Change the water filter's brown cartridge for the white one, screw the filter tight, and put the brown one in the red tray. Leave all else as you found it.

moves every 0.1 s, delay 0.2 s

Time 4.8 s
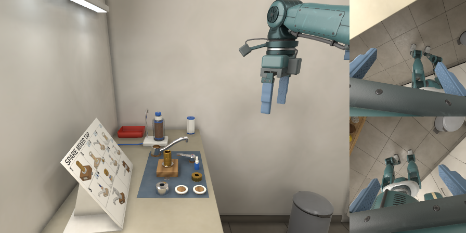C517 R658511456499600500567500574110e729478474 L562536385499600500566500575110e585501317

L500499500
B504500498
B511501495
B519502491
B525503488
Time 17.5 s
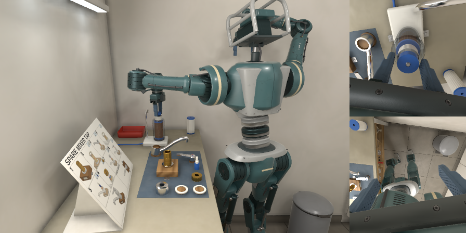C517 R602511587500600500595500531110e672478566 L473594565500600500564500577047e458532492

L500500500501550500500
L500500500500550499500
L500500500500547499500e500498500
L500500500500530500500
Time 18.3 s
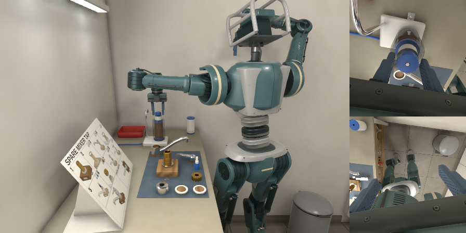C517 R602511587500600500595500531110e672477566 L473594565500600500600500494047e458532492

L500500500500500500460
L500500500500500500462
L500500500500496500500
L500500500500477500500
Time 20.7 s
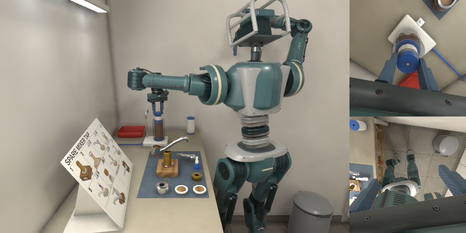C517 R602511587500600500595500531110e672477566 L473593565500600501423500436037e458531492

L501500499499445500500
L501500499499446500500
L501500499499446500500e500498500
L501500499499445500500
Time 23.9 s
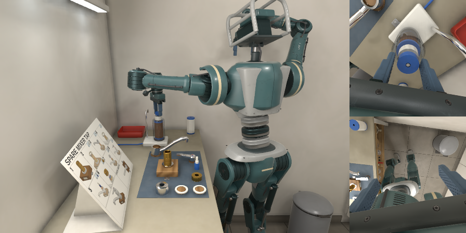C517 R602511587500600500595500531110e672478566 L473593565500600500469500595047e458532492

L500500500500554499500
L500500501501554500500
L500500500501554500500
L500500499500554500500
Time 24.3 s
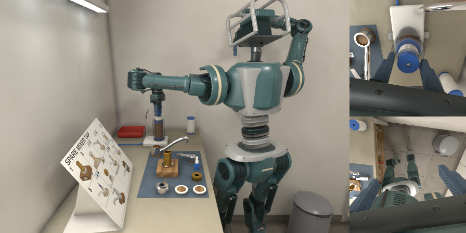C517 R602511587500600500595500531110e672478566 L473593565500600500550500587047e458532492

L500500500500554500500e500498500
L500500500500553499500
L500500500500550499500
L500500500500532500500
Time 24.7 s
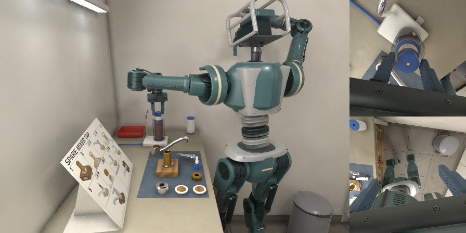C517 R602511587500600500595500531110e672477566 L473593565500600500597500523047e458532492

hold
L500500500
L500500500500500500460
L500500500500500500460
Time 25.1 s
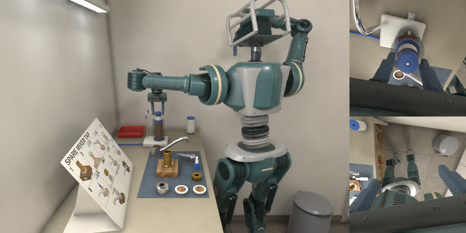C517 R602511587500600500595500531110e672477566 L473593565500600500600500495047e458532492

L500500500500500500460
L500500500500500500462
L500500500500496500500
L500500500500477500500
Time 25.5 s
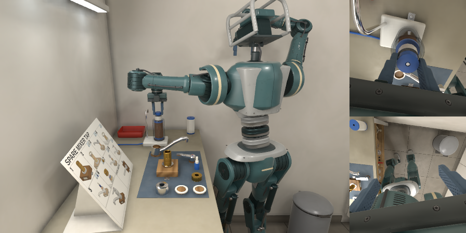C517 R602511587500600500595500531110e672477566 L473593565500600500600500495037e458532492

L500500500500456500500e501497501
L500500500499447500500
L500500500499446500500
L500500500499446501500
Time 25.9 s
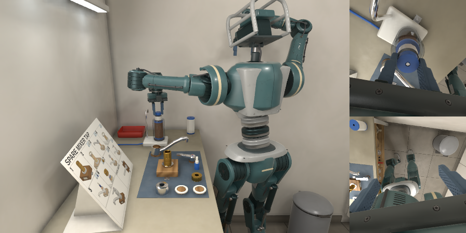C517 R602511587500600500595500531110e672478566 L473593565500600500588500548037e458532492

L500500500499445501500
L499500499499446501500e500497500
L499500499499445501500
L499500499499445501500
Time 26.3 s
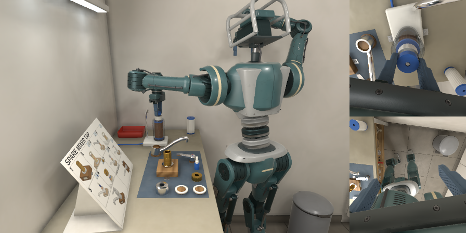C517 R602511587500600500595500531110e672478566 L473593565501600501524499597037e458532491

L499500499498446501500
L499500499498445500500
L499500499498446500500e500497501
L499500499498446500500
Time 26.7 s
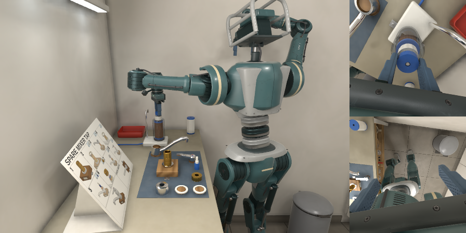C517 R602511587500600500595500531110e672478566 L473593565500600501444499583037e458532491

L500500498498446500500
L500500498498445500500
L500500498498445500500e500498500
L500500498499445500500
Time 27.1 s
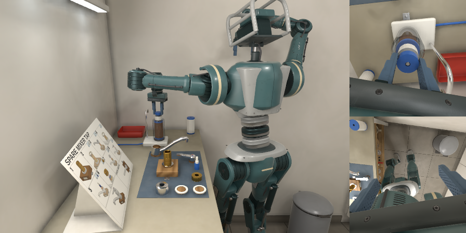C517 R602511587500600500595500531110e672477566 L473593565500600501401499514037e458532491

L500500498499446500500
L500500498499446499500e501497502
L500500498499445500500
L501500499499446500500
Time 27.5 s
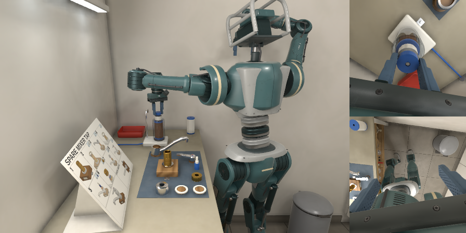C517 R602511587500600500595500531110e672478566 L473593565500600501423500436037e458531492

L501500499499446499500
L501500499499446500500
L501500499499445500500e500497501
L501500499499445500500
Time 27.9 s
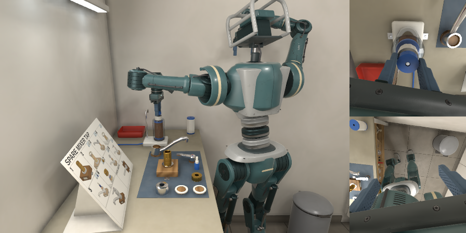C517 R602511587500600500595500531110e672478566 L473593565500600501496501400037e458531491

L501500499499446500500
L501500499499446500500
L501500499499450500500
L501500500499468499500e500498501
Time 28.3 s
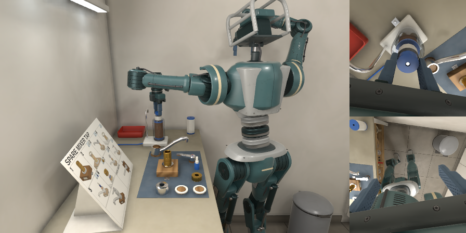C517 R602511587500600500595500531110e672477566 L473593565499600501571501430037e458531491

hold
hold
hold
L500500500499522499510
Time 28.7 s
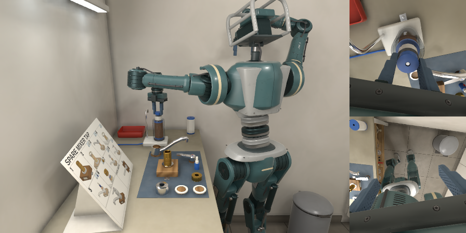C517 R602511587500600500595500531110e672477566 L473593565499600501588501452037e458530491

L500500500499543499500
L501500500499550499500e500498500
L500500500500550499500
L500500500500551499500
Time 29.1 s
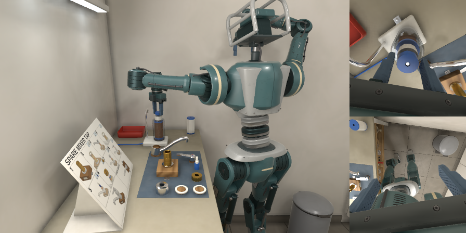C517 R602511587500600500595500531110e672478566 L473593565500600500553500415047e458530492

L500501499500551500500
L500500500501550500500e500499498
L500500500500550499500
L500500500500551499500
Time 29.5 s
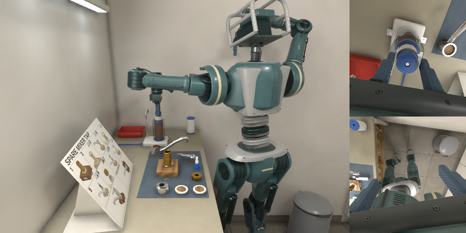C517 R602511587500600500595500531110e672478566 L473593565500600500478500402047e458531492

L500500500501551500500
L500500500501550500500
L500500500500551500500e500498500
L500500500500551500500
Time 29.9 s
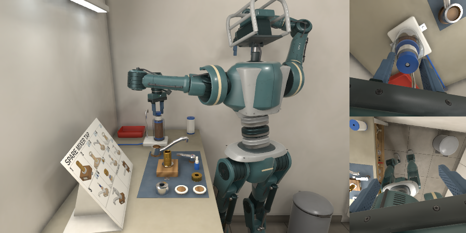C517 R602511587500600500595500531110e672478566 L473593565500600500416500446047e458532492

L500499500501551499500
L500500500500551499500
L499500500500551500500e500499500
L500500500500551500500
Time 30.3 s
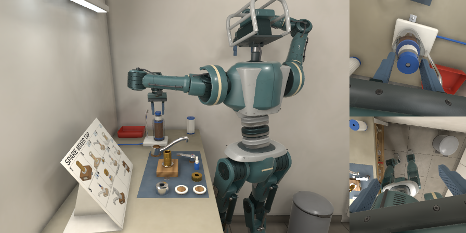C517 R602511587500600500595500531110e672478566 L473593565500600500402500521047e458532492

L500500500501551499500
L500500500501551499500
L500500500500551500500e500498500
L500500500500551500500
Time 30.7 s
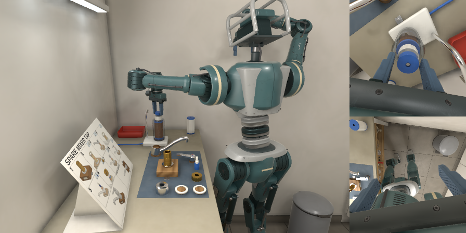C517 R602511587500600500595500531110e672478566 L473593565500600500445500584047e458532491

L500500500500551499500
L500500500500550499500
L500500500501550500500
L500500500501551500500e500499499
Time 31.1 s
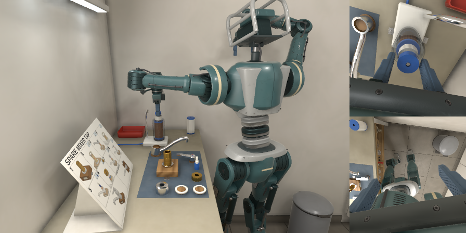C517 R602511587500600500595500531110e672477566 L473593565500600500519500598047e458532492

L500501500500551500500
L500500500500551500500
L500500500500551499500
L500500500500551499500e500499499
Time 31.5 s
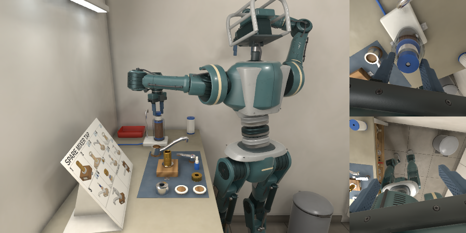C517 R602511587500600500595500531110e672477566 L473593565500600500583500556047e458532492

L500500500500547500500
L500500500500529500500
L500500500500510500500
hold
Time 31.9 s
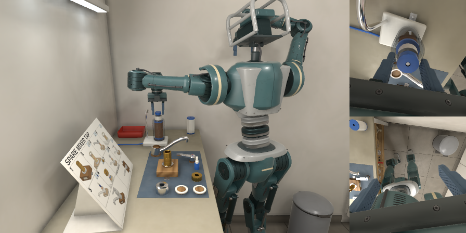C517 R602511587500600500595500531110e672477566 L473593565500600500600500496047e458532492

L500500500500500500460
L500500500500500500460
L500500500500500500460
L500500500500499500490
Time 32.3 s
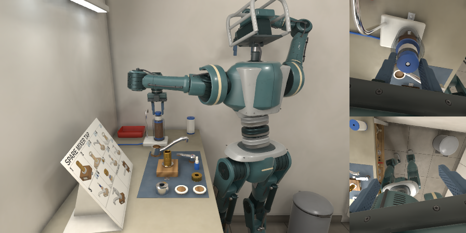C517 R602511587500600500595500531110e672477566 L473593565500600500600500494037e458532492

L500500500500496500490
L500500500500477500490
L500500500500456500500e500499499
L500500500500448501500
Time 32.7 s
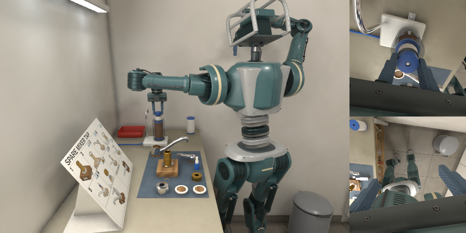C517 R602511587500600500595500531110e672477566 L473593565500600500600500510037e458532492

L500500500499446501500
L500500500499445501500e500499499
L499500500499445501500
L499500500499446501500
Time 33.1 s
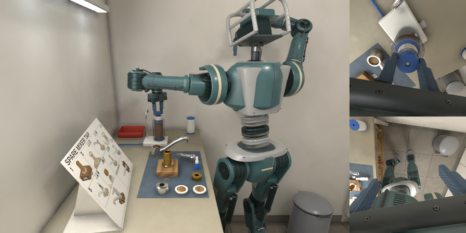C517 R602511587500600500595500531110e672478566 L473593565500600500561499579037e458532491

L499500499499446501500e500498500
L499500499499446501500
L499500499498446501500
L499500499498445500500e500498501
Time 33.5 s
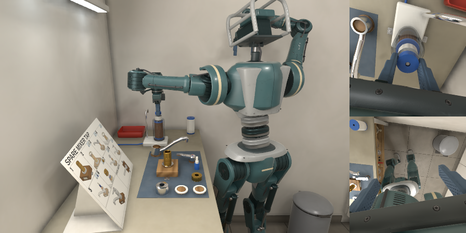C517 R602511587500600500595500531110e672477566 L473593565500600501483499599037e458532491

L499500499498446500500
L499500499498445500500
L500500498498445500500
L500500498498445500500e500498500
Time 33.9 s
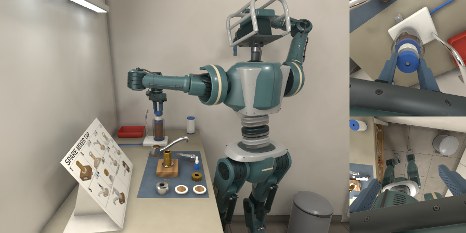C517 R602511587500600500595500531110e672477566 L473593565500600501415499553037e458532491

L500500498498446500500
L500500498499446500500
L500500498499446500500e500498500
L500500498499445500500
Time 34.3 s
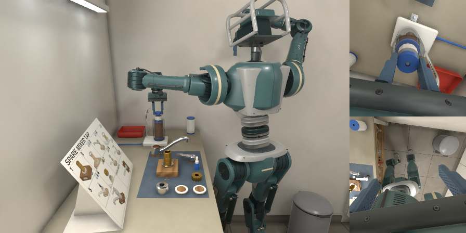C517 R602511587500600500595500531110e672478566 L473593565500600501404500473037e458532491

L500500498499445500500
L501500498499445499500
L501500499499446500500e501496502
L501500499499446500500
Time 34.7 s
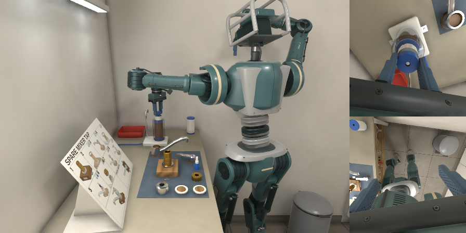C517 R602511587500600500595500531110e672477566 L473593565500600501456501410037e458531491

L501500499499446500500
L501500499499446500500
L501500499499446500500
L501500499499446500500e500497501
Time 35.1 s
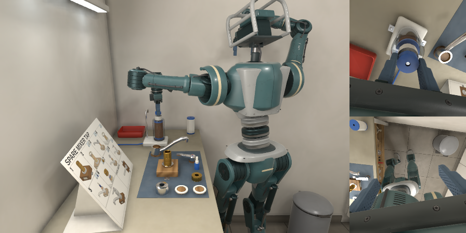C517 R602511587500600500595500531110e672478566 L473593565500600501536501407037e458531491

L501500499499450499500
L501500500499469499500
L501500500499489499500
hold
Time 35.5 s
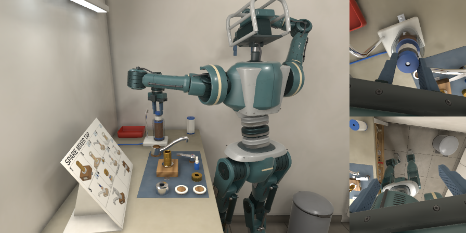C517 R602511587500600500595500531110e672477566 L473593565499600501587501450037e458530491

hold
L500500500499523499510
L500500500499546499500
L500500500500553499500
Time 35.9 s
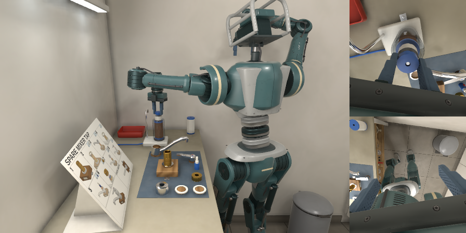C517 R602511587500600500595500531110e672477566 L473593565500600500580501441041e458531492

L500500500500553499500e500499499
L500500499500553500500
L500500500500554500500
L500500500500554499500e500498500
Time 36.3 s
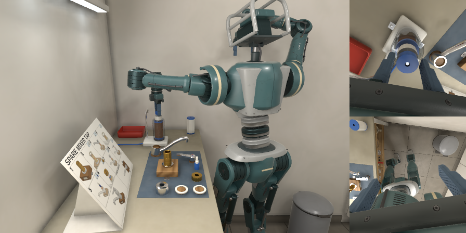C517 R602511587500600500595500531110e672478566 L473593565500600500502500400047e458531492

L500500500501553499500
L500500500501553500500
L500500500500553500500
L500500500500553499500
